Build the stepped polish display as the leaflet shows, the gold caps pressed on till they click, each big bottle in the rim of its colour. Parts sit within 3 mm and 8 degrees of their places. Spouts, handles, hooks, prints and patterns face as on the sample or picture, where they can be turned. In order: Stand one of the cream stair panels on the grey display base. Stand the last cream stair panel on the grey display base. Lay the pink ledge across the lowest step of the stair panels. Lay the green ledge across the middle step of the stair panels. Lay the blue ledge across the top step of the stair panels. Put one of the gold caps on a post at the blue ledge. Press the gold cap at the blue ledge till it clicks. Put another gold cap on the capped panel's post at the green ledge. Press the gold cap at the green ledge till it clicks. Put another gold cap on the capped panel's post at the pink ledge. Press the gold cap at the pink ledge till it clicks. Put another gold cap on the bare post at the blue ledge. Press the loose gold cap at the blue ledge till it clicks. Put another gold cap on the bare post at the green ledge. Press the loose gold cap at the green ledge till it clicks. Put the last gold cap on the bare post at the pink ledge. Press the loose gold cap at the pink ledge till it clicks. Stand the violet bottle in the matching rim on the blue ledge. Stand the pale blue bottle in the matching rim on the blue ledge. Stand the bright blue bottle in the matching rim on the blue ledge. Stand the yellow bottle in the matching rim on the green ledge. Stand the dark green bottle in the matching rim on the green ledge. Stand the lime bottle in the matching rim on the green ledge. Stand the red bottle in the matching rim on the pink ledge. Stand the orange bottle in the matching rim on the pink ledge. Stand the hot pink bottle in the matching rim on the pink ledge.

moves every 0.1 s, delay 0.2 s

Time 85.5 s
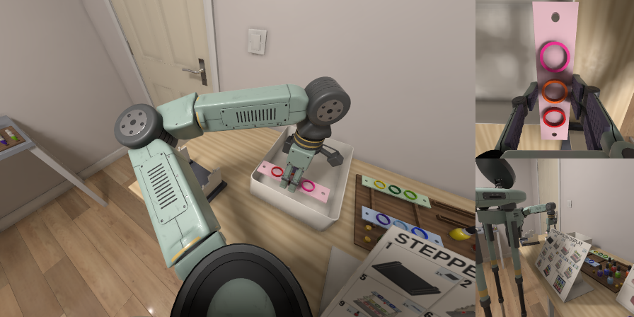C547 R529595322500600500445500417048e441551313

R442499504499502501500e458500448
R441498504e463496443
R441498504500502500500e468500442
R442498505e475497442
R442499505500501501500e480500447
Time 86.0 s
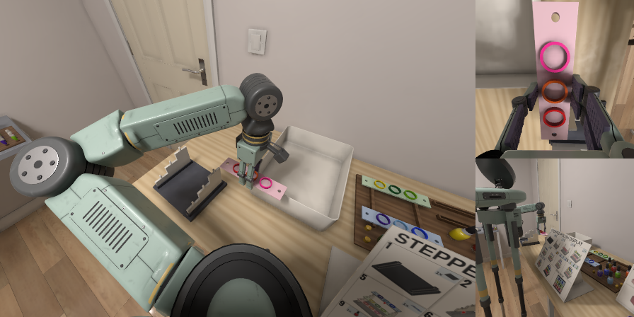C546 R498594324500600500442500418048e419551285

R442500504500501501500e486497448
R443502504500502501500e489502454
R443504505e493500458
R444508505e496499463
R444513505500501501500e496505468
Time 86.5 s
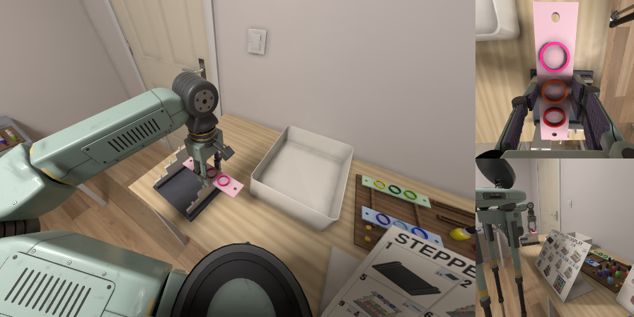C546 R471594326500600500440500420048e411552258

R448521504
R454529503
R468533503
R481532502
R492525502
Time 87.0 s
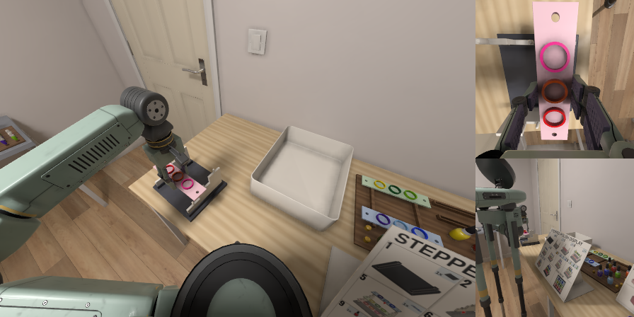C547 R444605328500600500439500421048e409560246

R498516501
R501507500
R501502500
hold
hold
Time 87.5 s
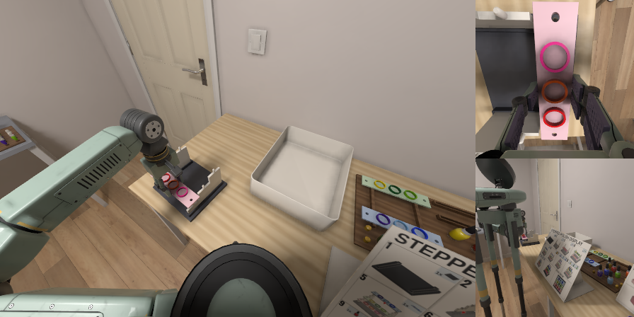C547 R441614328499600500439499421048e408564245

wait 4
R500503501
R500506501500500499500
R500508500
R500508500
R500508500
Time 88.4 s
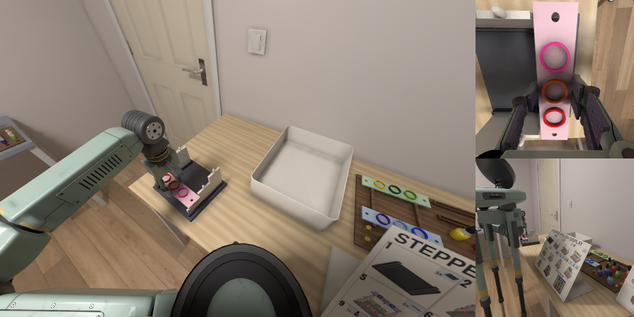C547 R441616329500600500439500421048e408565245

R500508500
R500507500
R500506500
R500504500
hold
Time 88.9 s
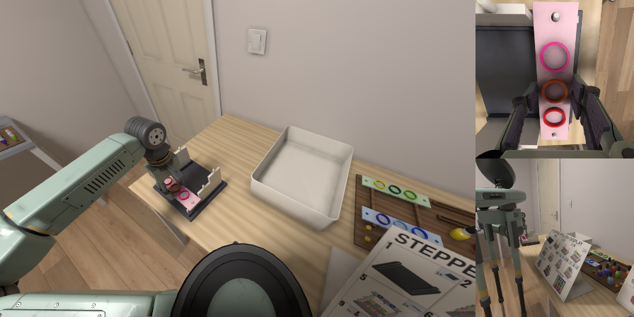C546 R441620329500600500439500421048e408567245

hold
R500502500500500500511
hold
R500501500
hold
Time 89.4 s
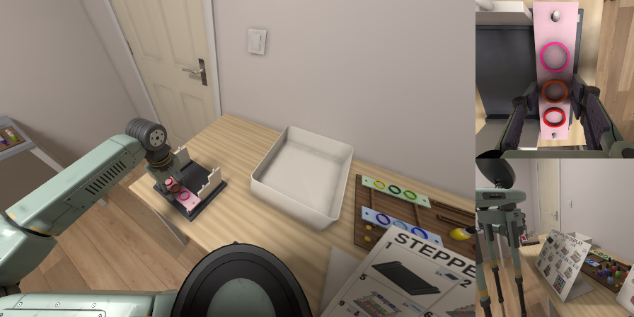C546 R441621329500600500439500421052e408567245

hold
hold
R500495500
R500487500
R503476501
R509464501
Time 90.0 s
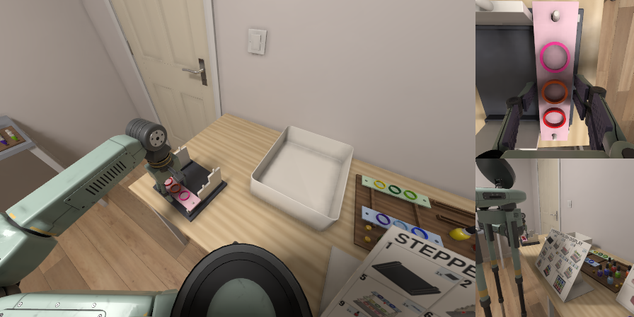C547 R441619329500600500439500421060e408566245

R519458500
R531460500
R543467501500500500504
R550476501500499500500
R554484501
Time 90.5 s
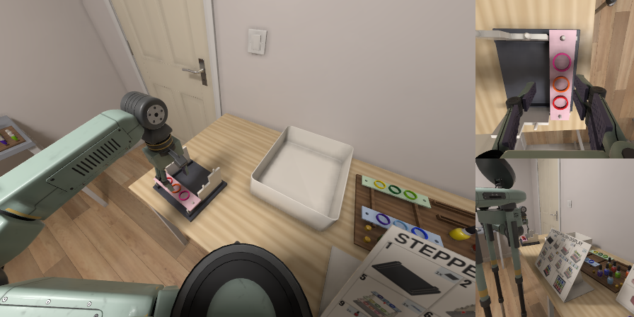C546 R454599329500600500439500420061e410555251

R555490501500499499500
R557494501500499499500e513479535
R557497501e516478537
R558499501500499499500e519482541
R557501501500498499500e518498548
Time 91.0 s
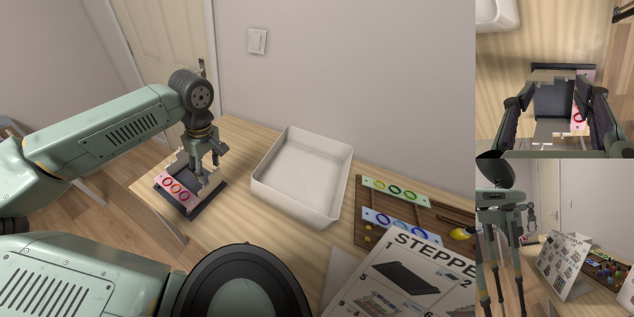C547 R480594329499600500441500419064e417543269

R556503501500498499500e521503552
R558504501e525508556
R557504501500499499500e531502552
R558504501500498499500e536504552
R557503501e540504549
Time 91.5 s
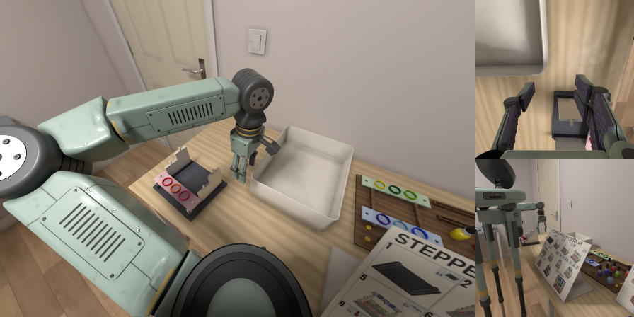C546 R510595330500600500443500418064e430542296

R556504500500499499500e543499542
R556504501500498499500e546503540
R557503501e549508539
R557504501500499499500e552504533
R556504501501498500500e553497525
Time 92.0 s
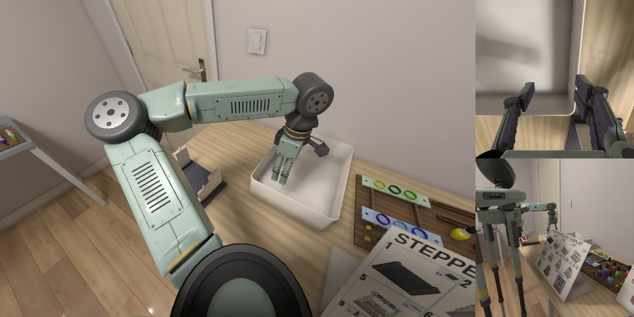C546 R540596330500600500446499416064e454544320

R556503501e554495520
R558503501500499499500e554496516
R557503502500499499500e554507516
R556503502501498499500e555516515
R557504502501498499500e555513510
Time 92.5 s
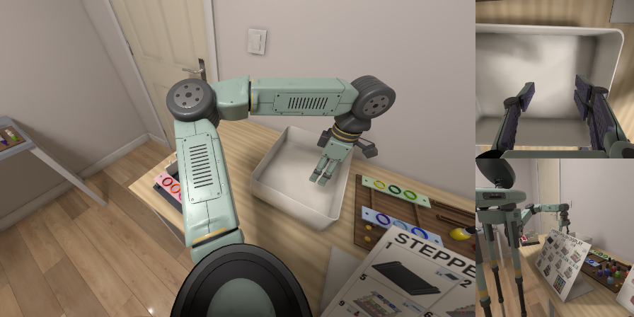C546 R573598330499600499448499415064e483543331

R556504502
R556503502501499499500
R556503502501499499500
R557504502500499499500
R556504502500499499500
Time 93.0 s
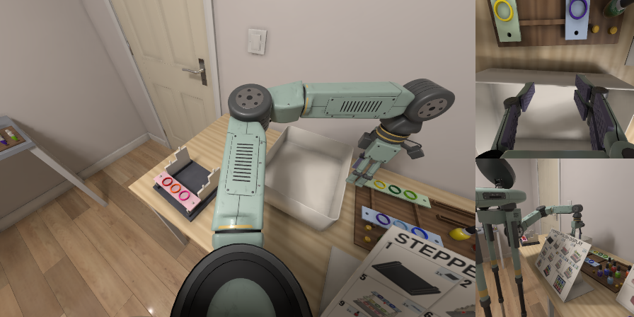C546 R600600330499600500450499413064e514547332

R555505503501498499500
R555508503
R553513503e552508475
R549519503
R540523503
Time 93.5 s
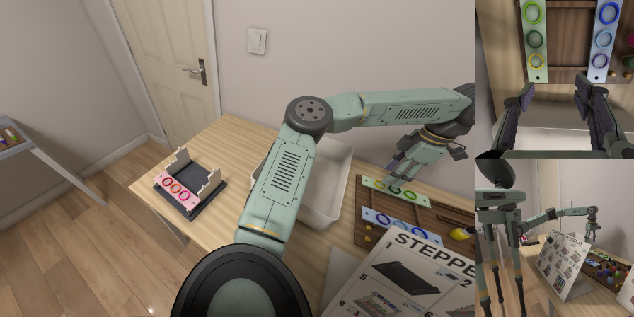C547 R633604330499600499452499412064e544552322

R527528503
R514526503
R505519503
R501510502
R500505501
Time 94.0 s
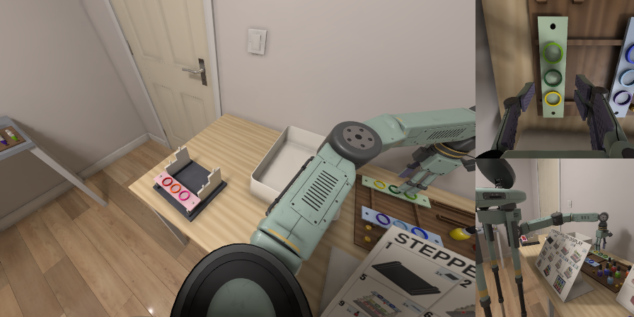C547 R645616331499600500452499412064e557560314

hold
hold
hold
R500506501
R500513501
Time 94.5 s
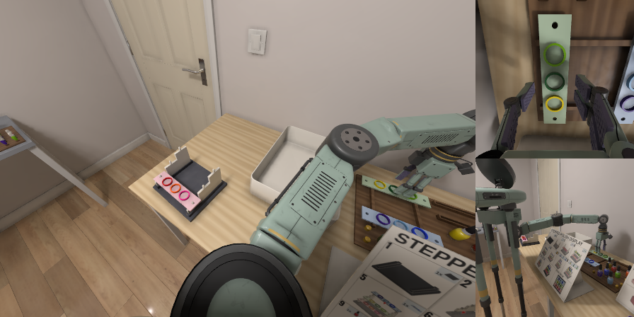C546 R646618331500600500452500412064e557560314

R500519500500499500500
R500519500
R500516500
R500510500
R500504500
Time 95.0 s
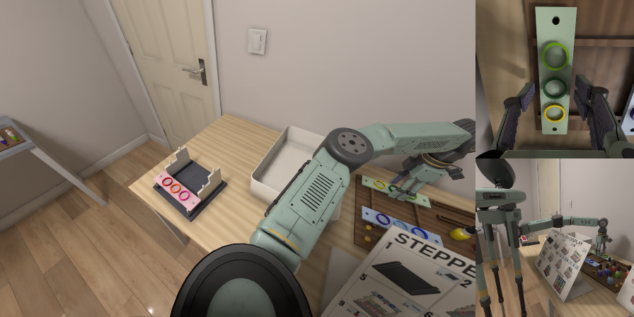C546 R646626331500600500453500412064e557564315

hold
hold
R500500500500500500460
R500500500500500500460
R500500500500500500460
R500500500500500500460
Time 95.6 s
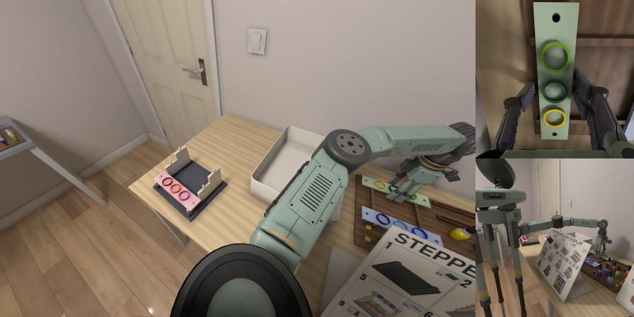C546 R646627331500600500453500412060e557565316

R500500500500500500460
R500500500500500500490
R500500500500500500490
R500500500500500500490
hold
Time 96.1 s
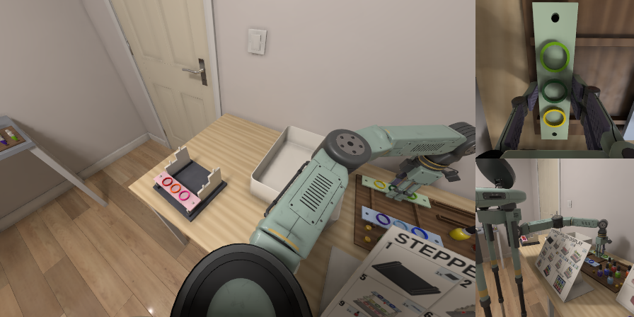C546 R646627331500600500453500412049e557565316

hold
R500492500
R498483501
R492469501
R483460501
R471456501
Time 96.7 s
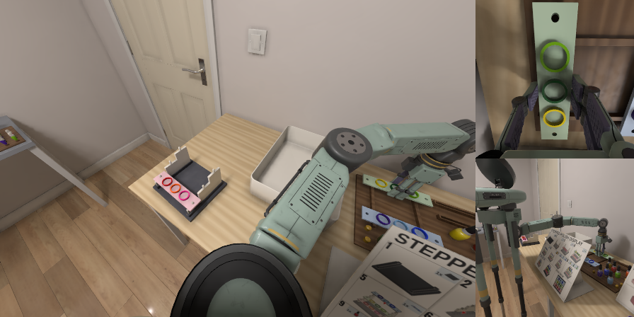C546 R645623331500600500453500412049e555561316

R461462501
R453470502
R448476502499501501500
R445482502499502501500
R443485502
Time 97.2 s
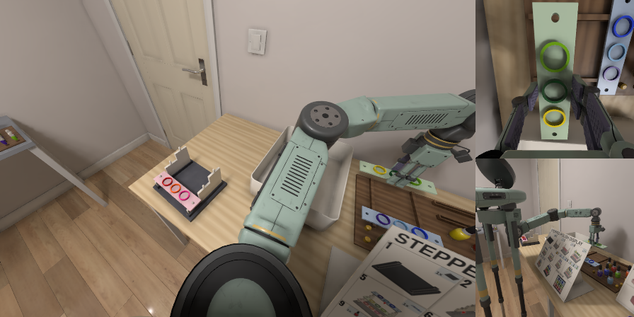C547 R627603332501600501453501412049e534549326

R443490502499501501500
R443492503499501501500
R442494503499502501500
R442496502
R442498502499501501500
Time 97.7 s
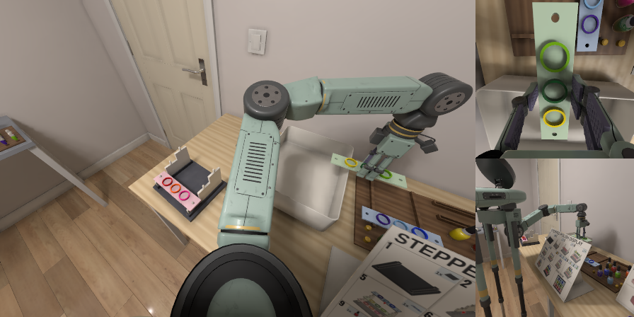C547 R597597333501600501450501413049e504543332

R442498502499502501500
R443498503
R443498503499502501500
R442499502
R442499502500502500500
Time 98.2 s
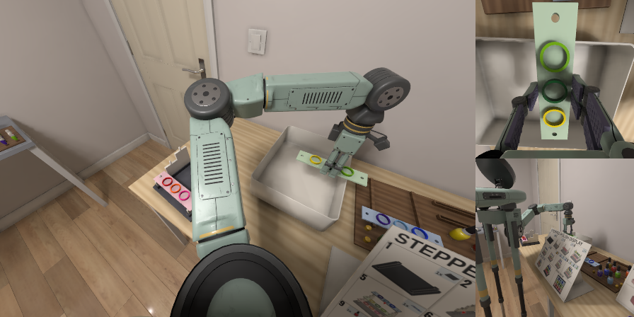C547 R567595335500600501448501415049e474544328

R443499503500502500500
R441498503
R442498502499502501500
R443499502
R442499503499502501500
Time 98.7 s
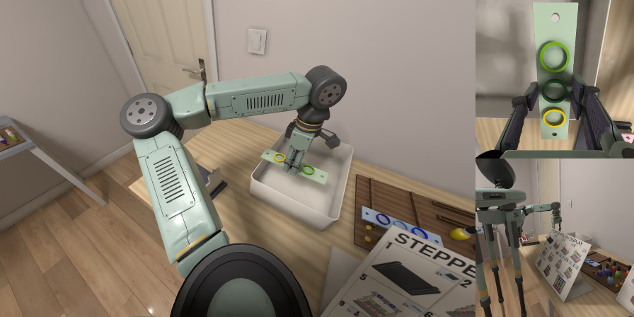C547 R536594336501600501445501416049e446548316

R443498503e460502460
R442498503500502501500e462496454
R443498502e467498454
R442498502500501500500e471496451
R443499503499501500500e476498455
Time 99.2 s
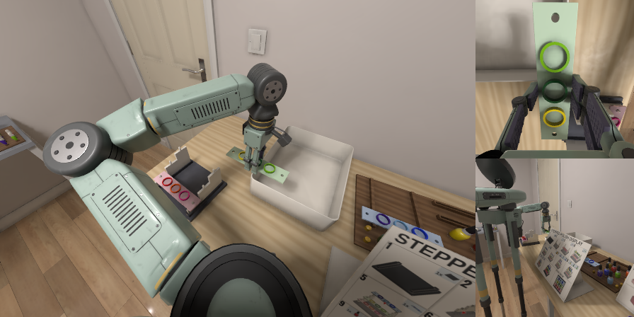C546 R506594337500600500442500418049e425551295

R442498503499502501500e479502458
R443499502e484497458
R443501502500501501500e487497459
R445503502
R447510503500501501500e491505469
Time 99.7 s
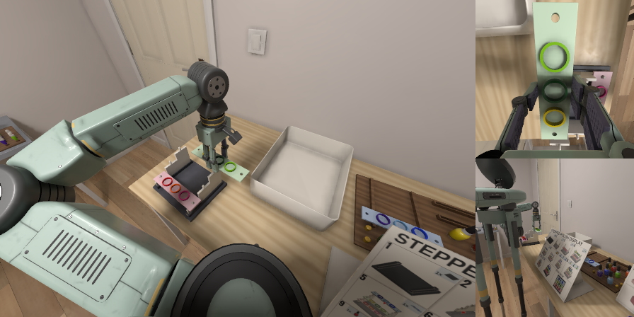C546 R473593338500600500440500420049e415550272

R452516503e494500471
R463522502e495504479
R476525501e495510487
R488522501
R496514500
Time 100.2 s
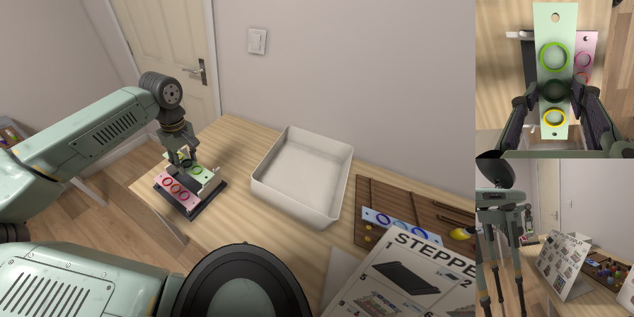C546 R452601339500600500439500421049e411554260

R500507500
hold
hold
hold
R501502500500500499500
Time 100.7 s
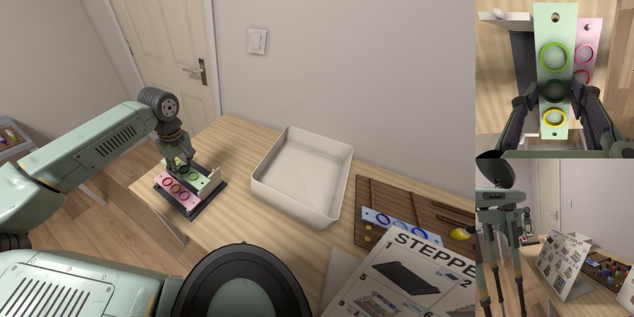C547 R450606339499600500439499421049e411555259

R501505500
R500508500
R500508500
R500508500501500500500
R500508501
R500507500
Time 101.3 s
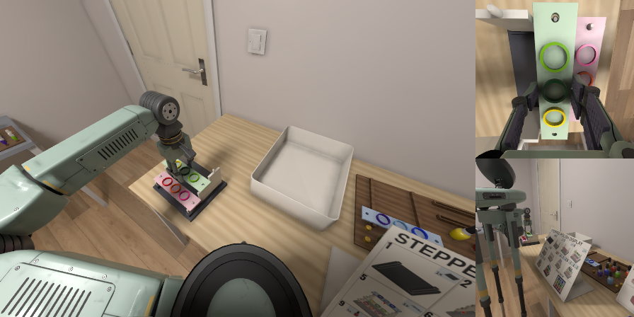C547 R450610339500600500439500421049e410558259

R500506500
hold
hold
R500501500500500500511
hold
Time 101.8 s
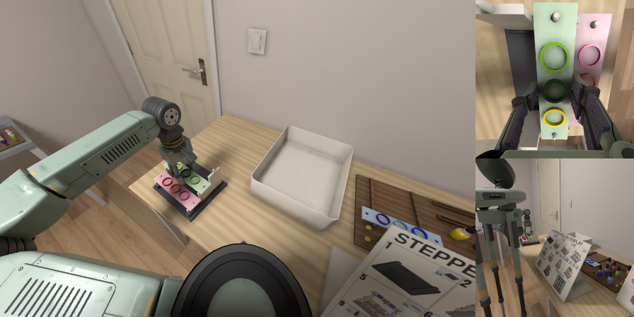C546 R450612340500600500439500421049e410559259

R500501500
hold
R500499500
R500492500
R501483500
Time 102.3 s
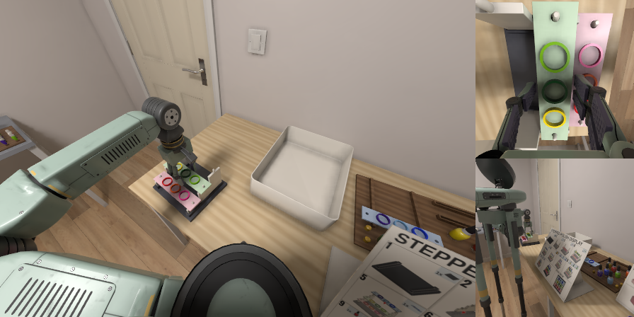C546 R450613340500600500439500421060e410559259

R507474498
R515469497
R528472494
R540479491500499500504
R549487489
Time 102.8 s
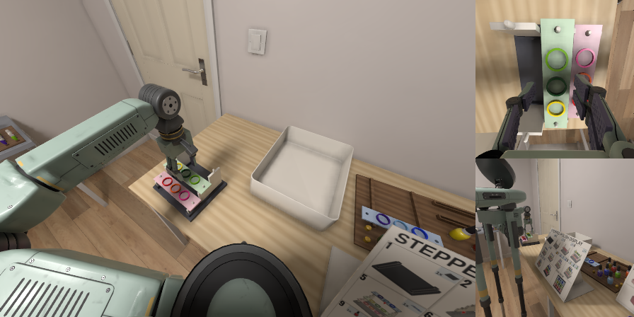C546 R454601339500600501439501420060e412552260

R554493487
R555499487500499499500
R555502487e513483525
R555502487499498499500e513492533
R556502487e515500541
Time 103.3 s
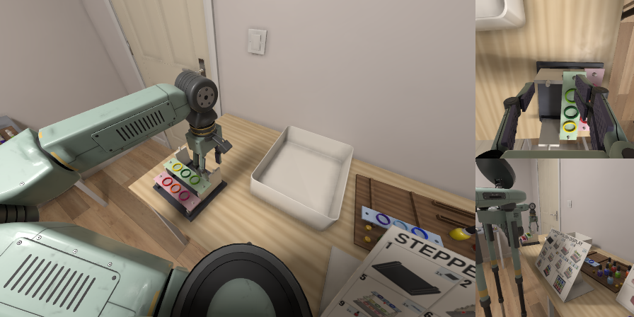C547 R484596332500600501441501419064e417543271

R556503487500499499500e518500543
R555503487500498499500e522503547
R555503487e528503549
R556503487500498499500e533507552
R555503487e538500546
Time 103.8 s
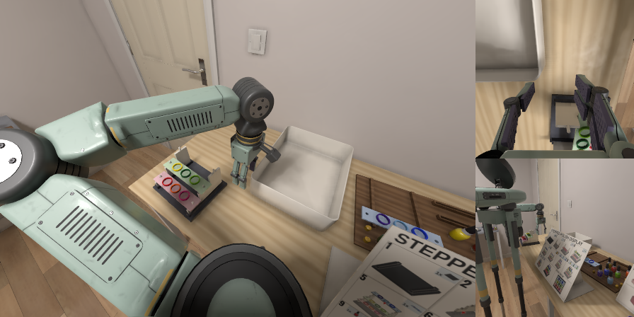C546 R513598325500600500443500418064e428543295

R556503487500498499500e544501546
R555503487e548503544
R555502488500498499500e551500539
R556502487500498499500e555504537
R555503487e557503530
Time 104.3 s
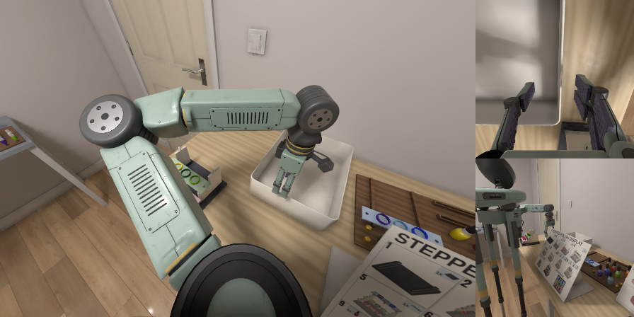C547 R539599318500600500446500416064e452543318

R556503487500498499500e558498523
R555502488e559502520
R554502488500498499500e559510518
R555503487e559508513
R555503488500499500500
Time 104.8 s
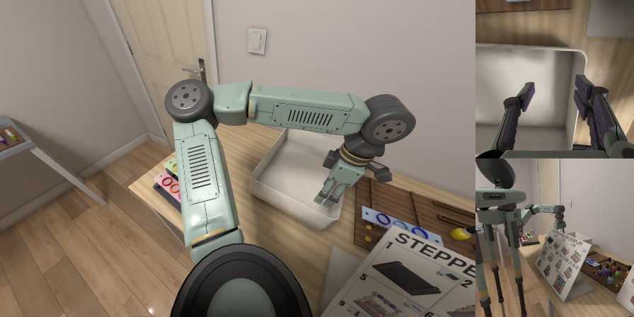C546 R571600310500600500449500414064e484545331

R556502487500499499500
R555502488501498499500
R554503489501498499500
R555505489
R554509488500499499500
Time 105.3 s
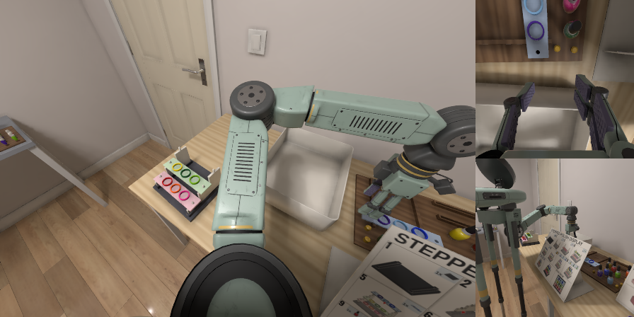C547 R598602304499600500451500413064e515545331

R551515489
R546520491
R532525495
R520527498
R509523500
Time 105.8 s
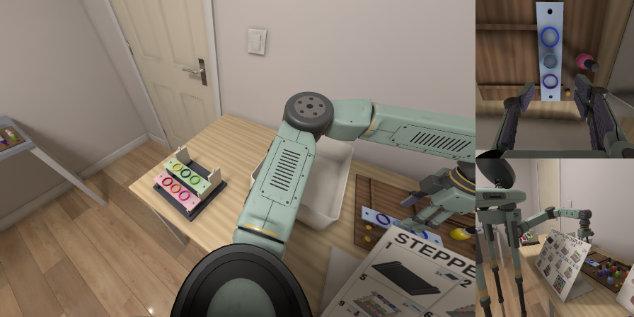C546 R624609298499600500453499412064e539550324

R503514501
R500507501
hold
hold
hold
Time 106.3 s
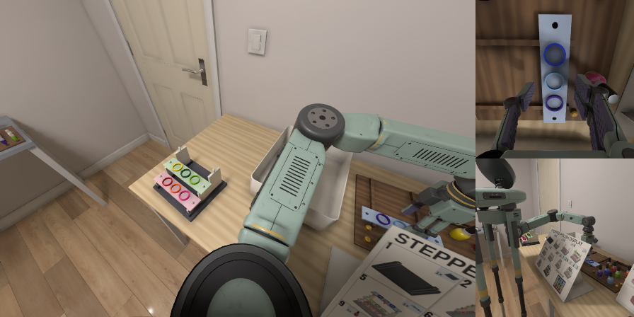C546 R627618297500600500453500412064e541554324

R500506500
R500513500
R500519500
R500519500
R500515500
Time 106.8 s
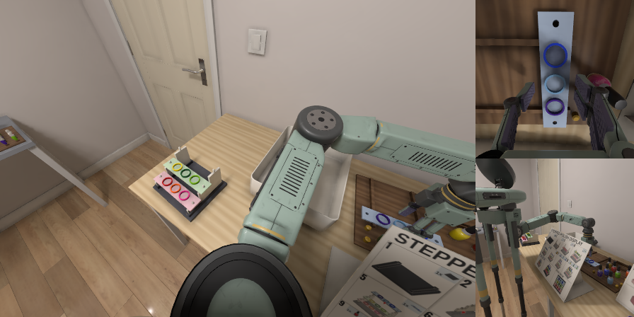C547 R627624297500600500453500412064e541556324

R500510500
hold
hold
hold
R500500500500500500460
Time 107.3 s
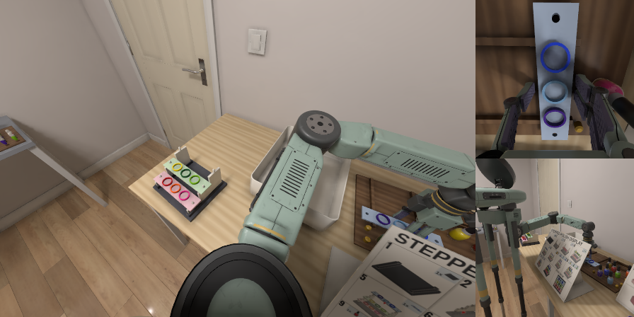C546 R627627297500600500453500412064e542558325

R500500500500500500460
R500500500500500500460
R500500500500500500460
R500500500500500500460
R500500500500500500490
R500500500500500500490
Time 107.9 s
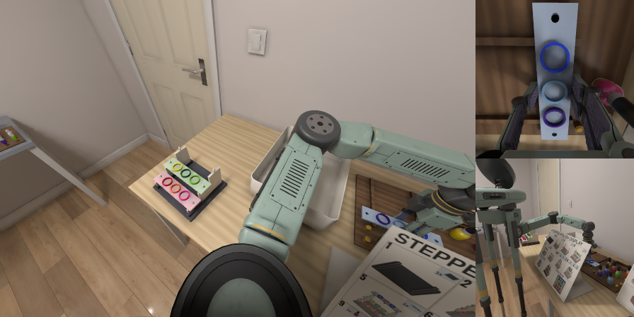C546 R627627297500600500453500412049e542558325

R500500500500500500490
hold
hold
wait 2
R500492500
R498483501
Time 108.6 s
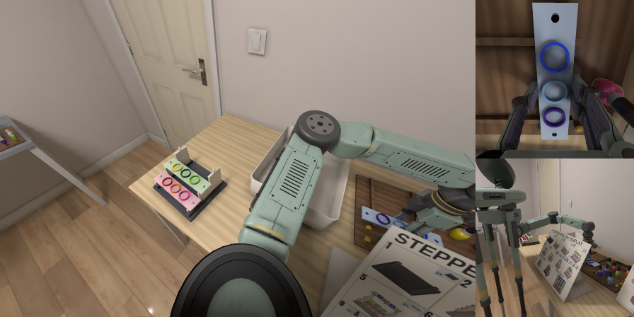C546 R627627297500600500453500412049e542558325

R491469503
R482459506
R470457510
R460462512
R454471514500501501500
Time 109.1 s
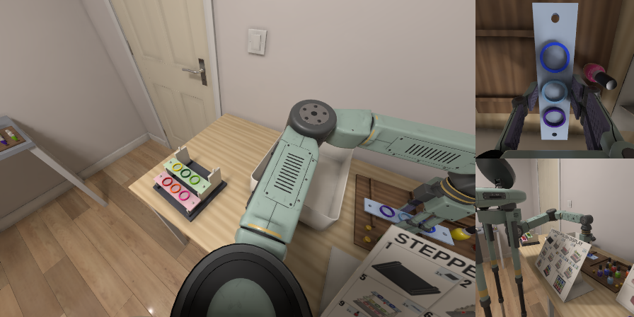C546 R620611300500600500452500412049e533550327

R451477515
R447482517499501501500
R446485517499501501500
R444489517500502501500
R444491518500502501500
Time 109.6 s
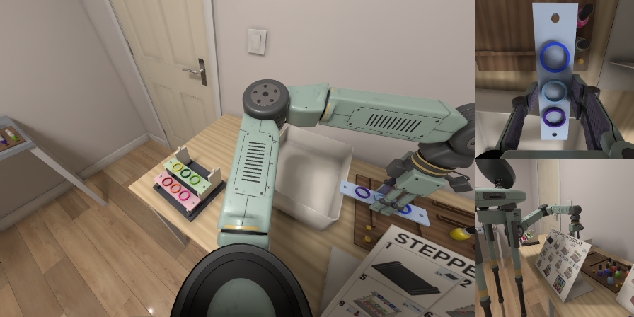C547 R594599308501600500451500413049e507543331

R444493518
R445495518499502501500
R443496518500502501500
R444496517500502501500
R444496517500502501500
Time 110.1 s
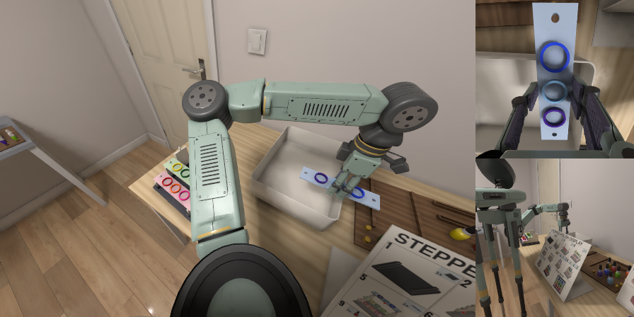C547 R565595317500600500448500415049e476545330

R445496517e448517483
R445496518500502501500e449515478
R444496518e448501468
R445496517499502501500e453498465
R444495518e455497461
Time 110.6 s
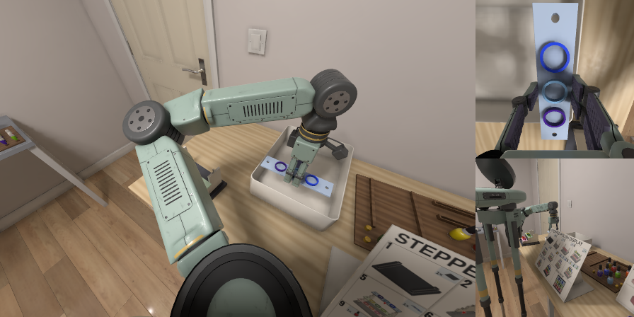C547 R536593326500600500445500416049e448550318

R444496518500502500500e460498459
R444495517500502501500e465493457
R444495517500502501500e470492457
R444495518e474501463
R445496518500501501500e479499465
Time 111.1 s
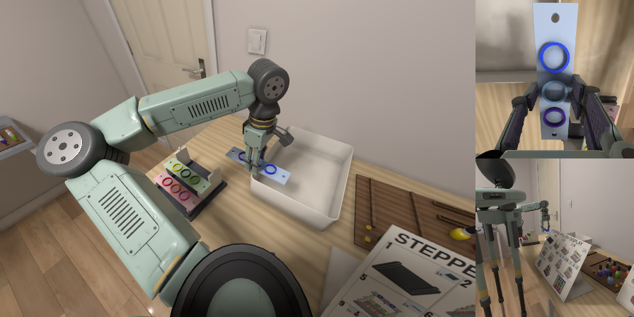C546 R506590335500600500442500418049e427548296

R444496518500502501500e483495465
R445496517e486500471
R446497517501501501500e489498473
R446502517e492495475
R449507516500501501500e492501480
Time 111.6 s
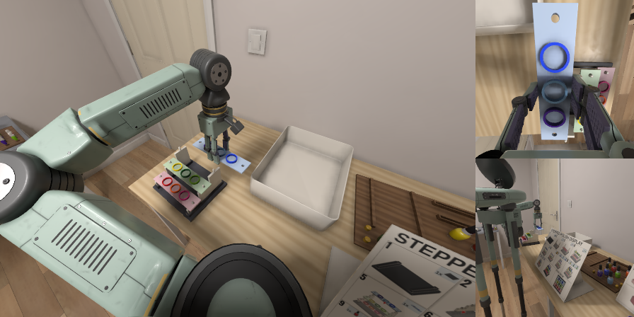C547 R477589344500600500440500420049e418549280

R459516513e492511488
R473522509e493514493
R486521505e495512496
R495515502e497508498
R500507501e499503499
